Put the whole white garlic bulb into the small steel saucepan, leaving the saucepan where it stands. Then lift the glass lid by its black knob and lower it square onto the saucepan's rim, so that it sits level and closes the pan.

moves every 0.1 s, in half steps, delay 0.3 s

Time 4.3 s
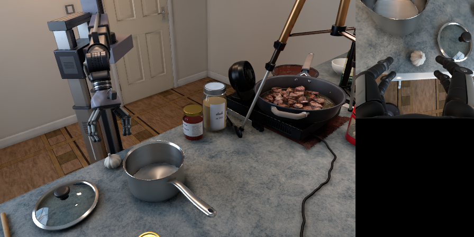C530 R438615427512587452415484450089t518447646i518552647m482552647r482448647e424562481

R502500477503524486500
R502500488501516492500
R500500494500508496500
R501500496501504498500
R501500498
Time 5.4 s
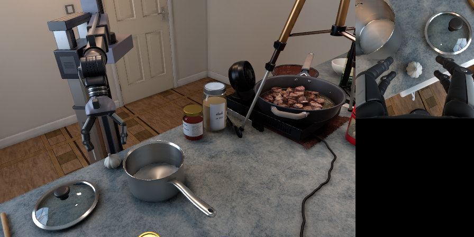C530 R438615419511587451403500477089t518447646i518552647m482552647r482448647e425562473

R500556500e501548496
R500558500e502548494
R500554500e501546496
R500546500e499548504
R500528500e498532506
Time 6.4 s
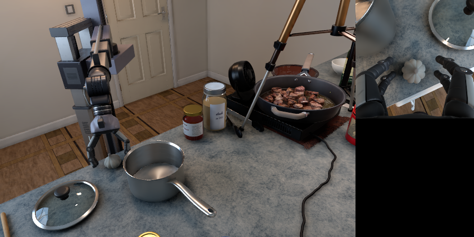C530 R438632419511587451403500477089t518447646i518552647m482552647r482448647e425578473

R500502500t500507500i500495500m500495500r500506500
R502504501504500501500t500513500i500489500m500489500r500511500
R504506501506500502500t500510500i500489500m500489500r500512500
R504506501t500506500i500496500m500496500r500505500
R502504501504500501500i500495500m500495500r500504500
Rt500498500i500491499m500491499r500508499
R500502500t500504500i500484498m500484498r500516498
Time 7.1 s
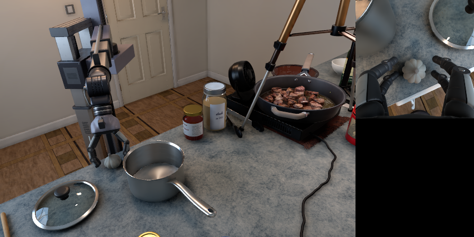C530 R438632419511588454403500477067t518459647i518543647m482543647r482458647e426578472

Rt500505500i500498500m500498500r500503500
Rt500511500i500497501m500497501r500504501
Rt500512500i500494501m500501501r500499501
Rt500512500i500488500
Rt500501499i500496499m500494499r500506499
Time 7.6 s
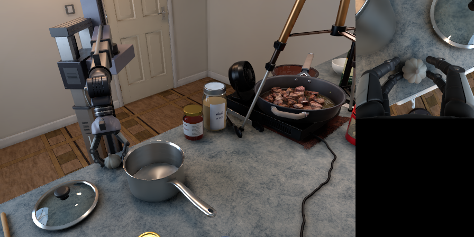C530 R438633419510589455403500477053t518463647i518531646m482533646r482468646e426579471

Rt500508497i500487496m500481496r500519496
Rt500514495i500480493m500472492r500528492
Rt500515496i500480493m500472492r500528492
Rt500507498i500489496m500476493r500524493
Rt500501500i500493498m500481495r500521495
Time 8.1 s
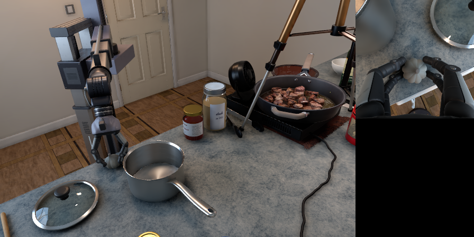C530 R438633419510589455403500477032t518475646i518523645m482531647r482470647e426579471

hold
hold
R500498500
R500490500e499490497
R500476500e499476497
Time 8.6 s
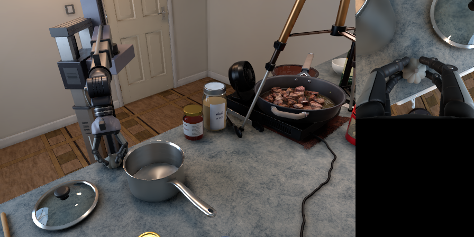C530 R438633419510589455403500477018t519483644i518517644m482529646r482469647e426579471

R500460500e498462499
R502448501e499454502
R502438501e497452507
R500440500e498452506
R500442500e497454503
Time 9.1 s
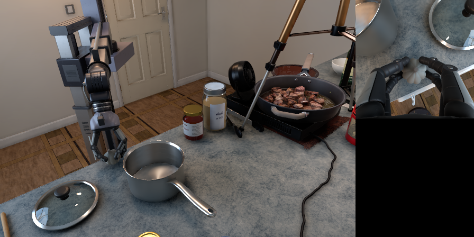C530 R438628419510589455403500477018t519483644i518516644m482528646r482469647e426574471

R501444498e498454499
R500444500e498452499
R500444500e498454499
R500446500e498454499
R500454500e500452494
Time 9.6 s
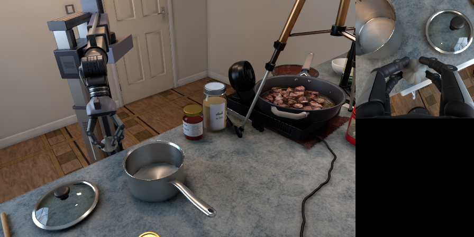C530 R438613419511588453403500477018t519483644i518516644m482528646r482469647e426559472

R500470500e501466492
hold
hold
hold
hold
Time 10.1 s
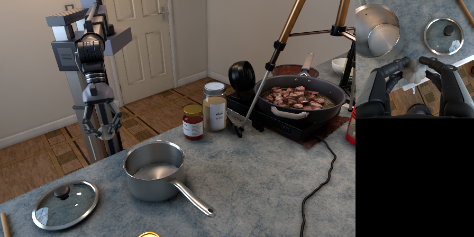C530 R438604419510589455403500477018t519483644i518516644m482528646r482469647e426550471

R514500490500498500500
R533500480500496500500
R554502469500494500500
R568502459500494500500
R575500453500492500500
R580498451500492500500
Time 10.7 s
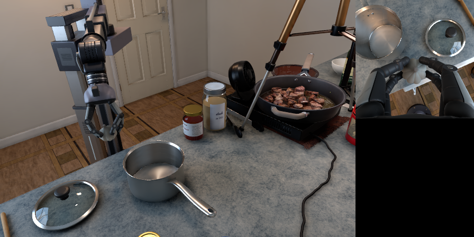C530 R442604416511589455403500476018t519483644i518516644m482528646r482469647e431550467

R582498452501492498500
R582500452501494498500
R575500453500494500500
R567500459500494500500
R555500467
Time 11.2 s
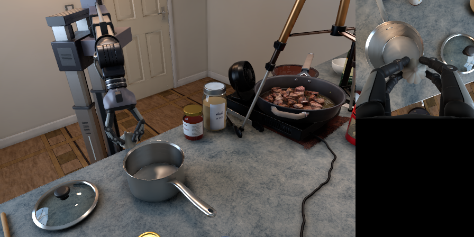C530 R462604404514589456405500469018t519483644i518516644m482528646r482469647e448550453

R541500477498496499500
R527500484
R514498490
R506498496
R503500499
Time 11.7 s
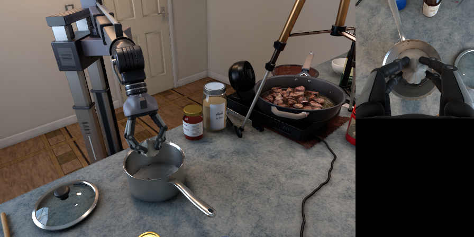C530 R477605395516589457406500465018t519483644i518516644m482528646r482469647e459550445

hold
hold
hold
hold
R500508500e499506497
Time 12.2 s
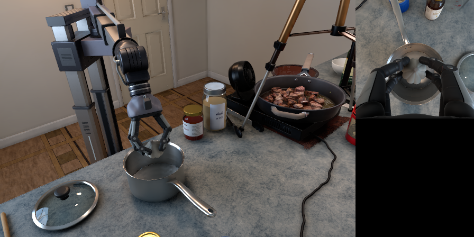C530 R478605394516589456406500465018t519483644i518516644m482528646r482469647e460550444

R500522500e501520496
R500538500502500501500e501538496
R500552500e503542493
R500560500e503546491
R500560500e503548493
R500556500e501546496
R500554500e500546500
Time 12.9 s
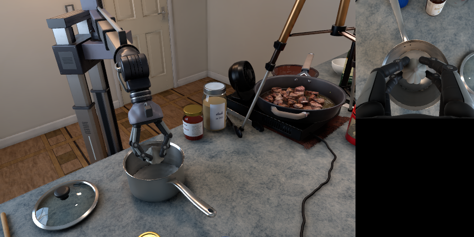C530 R478611394516589457406500465018t519483644i518516644m482528646r482469647e460556444

R500556500e501546498
R500554500e500546500
R500550500e499546502
R500538500e497542507
Re499524504
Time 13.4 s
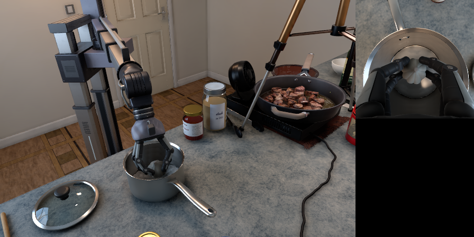C530 R478625394515590458406500465018t519483644i518516644m482528646r482469647e460571443

R500504500
hold
hold
hold
Rt499500500i500496499m500484496r500519495
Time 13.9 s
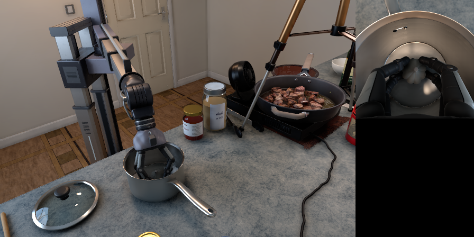C530 R478631394516589457406500465018t519483644i518516644m482528646r482469647e460577444

R499500502t499492502i500506501m500494499r500509498
Rt499482502i500518502m500506500r500496499
Rt500479502i500523502m500511500r500491500
Rt500485501m500511500r500490500
Rm500507500
Rt500498500r500497500
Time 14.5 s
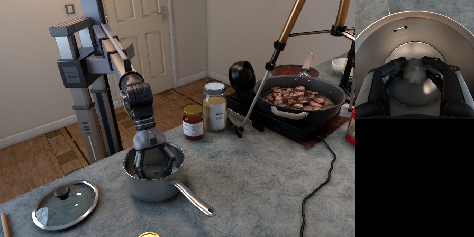C530 R478631394516589457406500465041t518470646i518527646m482532647r482468647e460577444

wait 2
R500498500
R500486500e499486502
R500468500e499470502
R500452500e497456503
R500442500e495452507
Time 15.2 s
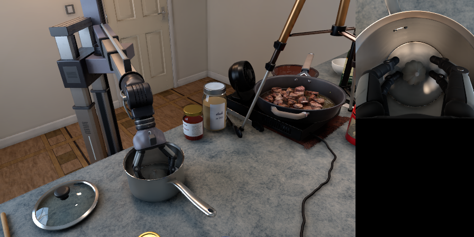C530 R478631394516589457406500465064t518460647i518540646m482540647r482460647e460576444

R500438500e495452509
R500440500e497452507
R500442500e499452504
R500442500e499452502
R500446500e499454502
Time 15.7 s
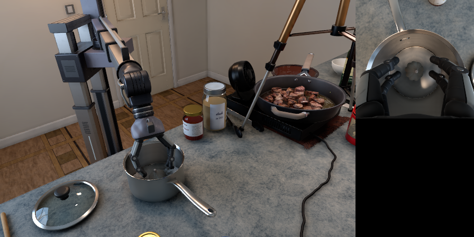C530 R478619394516588456406500465064t518460647i518540646m482540647r482460647e459564445

R500454500e502454494
R500470500e502466494
hold
hold
hold
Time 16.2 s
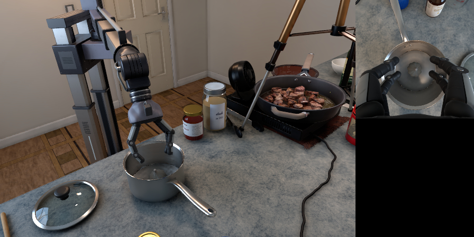C530 R478607394516589457406500465064t518460647i518540646m482540647r482460647e460552444

hold
hold
R481500495498502499500t500499500i500501500m500501500
R458500487498504499500
R429498480498508499500
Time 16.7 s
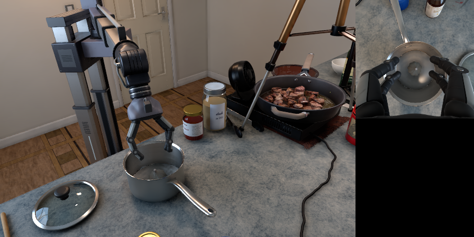C530 R478607394516589457406500465064t518460647i518540646m482540647r482460647e460552444

R414498474498510499500
R397498472498512499500
R392498468498512499500
R392498468498512499500
R390496468498512499500
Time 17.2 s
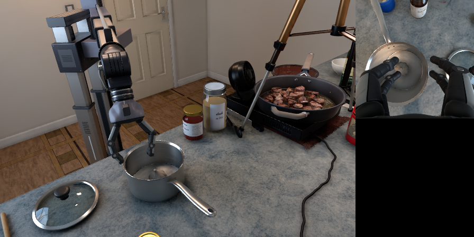C530 R463606390514588455404500471065t518459647i518540646m482541647r482460647e449552442

R393496471498512499500
R392498470497512501500
R402500472497510501500
R410498473497510501500
R427498479498508499500
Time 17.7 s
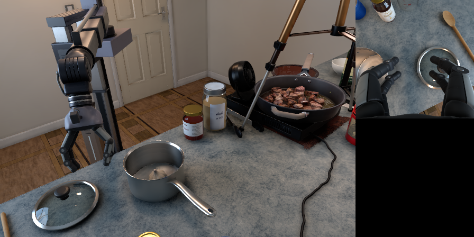C530 R432606382509587452402500482065t518459647i518541646m482541647r482460647e422552436

R446498484500508500500
R463498491
R479500494
R490500498
R496500499
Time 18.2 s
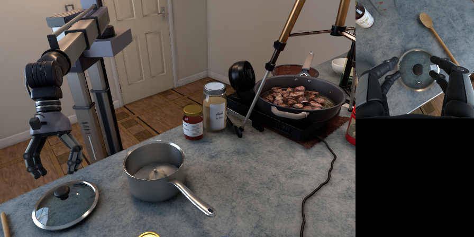C530 R415605377506587451401500489065t518459647i518541646m482541647r482460647e408552432

hold
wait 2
R500504500
R500516500e502518501
R500534500e502532501
R500550500e501544496
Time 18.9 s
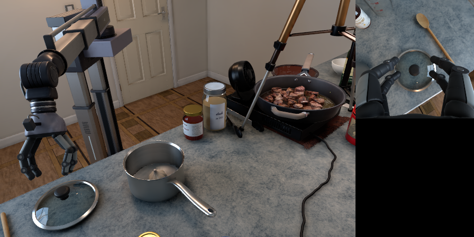C530 R413605377506587451401500489065t518459647i518541646m482541647r482460647e407552432

R500560500e503548493
R500558500e502548494
R500556500e501546498
R500550500e501546503
R500540500e500546506
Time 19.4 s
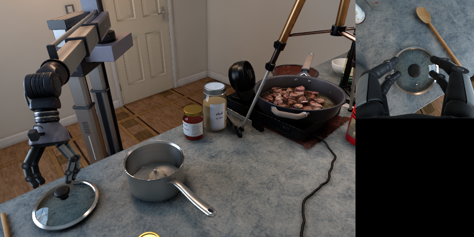C530 R413614377506587452401500489065t518459647i518541646m482541647r482460647e407560431

R500524500e500528506
hold
hold
R501498496t500502500i500498500m500498500r500502500
Rt500508500i500492500m500492500r500508500
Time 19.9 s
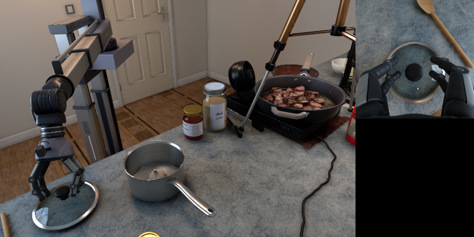C530 R413625377506587451401500489065t518459647i518541646m482541647r482460647e407571432

R504500495t500512500i500488500m500488500r500512500
R503500497t500512500i500488500m500488500r500512500
Rt500511500i500488500m500488500r500512500
R501500498t500506498i500492498m500491498r500509498
Rt500502500i500499500m500498500r500502500
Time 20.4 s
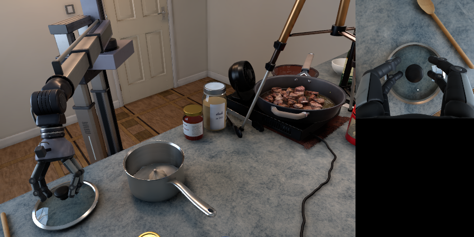C530 R414624376506587451401500489048t518469647i518532646m482532647r482468647e408571431

Rt500501500i500499500m500497499r500503499
Rt500510498i500487497m500485496r500516496
Rt500518493i500474490m500473489r500528489
Rt500519492i500472488m500468487r500532486
Rt500492503i500511504m500497500r500501500
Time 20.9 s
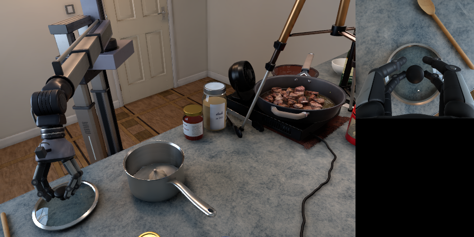C530 R414624376506587451401500489031t518477646i518524646m482526646r482475647e408571431

Rt500486506i500519508m500498501
R500492500
R500480500i500507502m500496500r500503500e499482502
R499464502m500495499e499466502
R499450502r500505499e500458506
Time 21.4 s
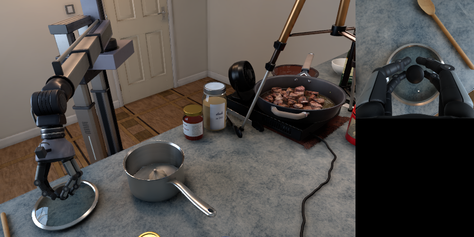C530 R414624375506587451401500489022t518480646i518518646m482525647r482475647e408571431

R499438502m500495499e498452510
R500436500m500494499r500506498e499452508
R500440500m500494498r500507498e500452506
R500444500m500493498e499454502
R499444502r500507498e499452502
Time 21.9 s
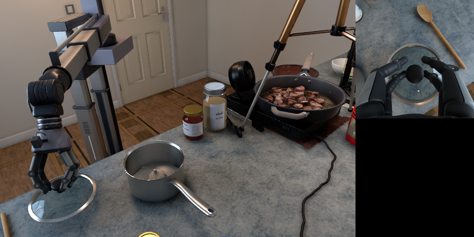C530 R414615376506586450401500489028t518478647i518522647m482525648r482475648e408562431

R499444502m500493498r500508498e501454503
R499446502e500452500
R500456500m500492497r500509497e502452494
R500472500e502470494
Rm500492497r500509497
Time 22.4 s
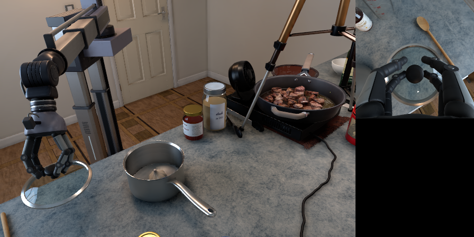C530 R414603376506586449401500489028t518478647i518522647m482524647r482475647e407550432

Rm500491497r500509497
hold
Rm500490497r500510497
hold
R509500503
